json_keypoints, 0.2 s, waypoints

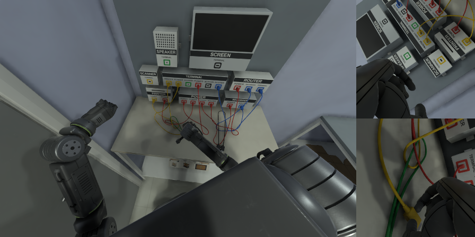R 455 -267 855, -6 -36 -93, 100 -9 -3, 7, tips 15 25 90, 15 51 92, 6 38 54, -8 35 49, -18 34 45. L 539 98 1179, 98 5 -18, -5 100 0, 14, tips 14 -21 90, 14 -58 91, 5 -37 62, -8 -34 55, -18 -33 50. Base. Head -25 52. Camera 121 -32 1516, 56 -26 -79, -42 -91 0
{"right": {"points": [463.2, -223.8, 966.9, 442.2, -266.2, 855.8, 468.7, -268.7, 854.9], "thumb": [14.8, 25.0, 90.2], "index": [15.1, 50.8, 91.6], "middle": [5.6, 37.7, 53.9], "ring": [-7.9, 34.8, 48.8], "little": [-17.8, 34.0, 44.6]}, "left": {"points": [421.5, 91.7, 1199.7, 538.6, 114.7, 1178.5, 540.4, 80.9, 1178.6], "thumb": [14.1, -20.8, 90.4], "index": [14.1, -58.1, 91.4], "middle": [5.2, -36.6, 62.2], "ring": [-8.1, -34.0, 55.0], "little": [-17.9, -32.9, 49.9]}, "base": [0.0, 0.0, 0.000], "head": [-0.434, 0.908]}

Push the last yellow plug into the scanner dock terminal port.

{"right": {"points": [467.3, -212.5, 959.5, 458.2, -273.1, 855.8, 478.1, -271.7, 855.2], "thumb": [14.6, 28.6, 88.8], "index": [15.6, 47.0, 89.9], "middle": [5.6, 37.7, 53.8], "ring": [-8.0, 34.9, 48.5], "little": [-17.5, 34.0, 44.7]}, "left": {"points": [421.4, 91.6, 1199.9, 538.5, 114.8, 1178.6, 540.3, 80.5, 1178.7], "thumb": [13.7, -21.2, 90.0], "index": [14.1, -57.9, 91.3], "middle": [5.2, -36.6, 62.4], "ring": [-8.1, -34.8, 54.2], "little": [-17.8, -32.9, 50.0]}}
